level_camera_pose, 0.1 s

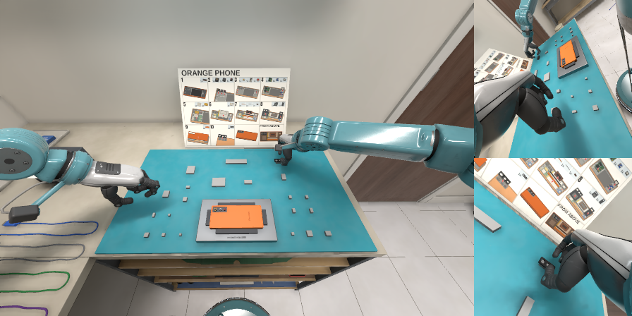R 164 439 424, -8 100 0, -1 0 100, 11, tips 18 28 106, 18 66 108, 6 43 74. L -246 372 214, 0 100 0, -90 0 -43, 14, tips 17 -27 106, 18 -67 108, 6 -43 74. Base. Head 0 46. Camera 467, 0 72 70, 100 0 0
R541610356492600500499500600011t500500500i500500500m500500500 L438593304500600500410500457014t500500500i500500500m500500500 B500500500 E500500

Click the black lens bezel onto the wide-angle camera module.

R541610356491600500499500600011t500500499m500500499 Lm500500501
